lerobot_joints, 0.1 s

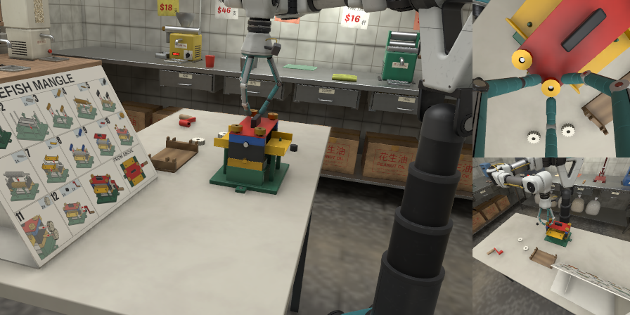R joints 69 69 -72 117 -98 92 -114, 402 -271 156, 0 0 -100, 95 -32 0, 34, tips 0 -23 199, 20 11 199, -20 12 200. Torso joints 457. Base. Camera 823 756 413, -33 -88 -34, -94 33 6
{"j1.pos": 68.9, "j2.pos": 68.5, "j3.pos": -72.2, "j4.pos": 117.0, "j5.pos": -98.2, "j6.pos": 91.7, "j7.pos": -114.2, "grip.pos": 19, "thumb_x.pos": 0.0, "thumb_y.pos": -23.0, "thumb_z.pos": 199.2, "index_x.pos": 20.4, "index_y.pos": 11.3, "index_z.pos": 199.0, "middle_x.pos": -20.3, "middle_y.pos": 11.6, "middle_z.pos": 199.6, "t1.pos": 457.3, "forward.pos": 0.0, "left.pos": 0.0, "turn_left.pos": 0.0}

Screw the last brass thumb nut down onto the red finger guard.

{"j1.pos": 69.1, "j2.pos": 68.7, "j3.pos": -72.6, "j4.pos": 117.1, "j5.pos": -98.1, "j6.pos": 91.4, "j7.pos": -149.3, "grip.pos": 19, "thumb_x.pos": 0.0, "thumb_y.pos": -23.0, "thumb_z.pos": 199.0, "index_x.pos": 20.0, "index_y.pos": 11.3, "index_z.pos": 198.9, "middle_x.pos": -20.2, "middle_y.pos": 11.6, "middle_z.pos": 199.8, "t1.pos": 457.3, "forward.pos": -0.1, "left.pos": 0.1, "turn_left.pos": 0.0}
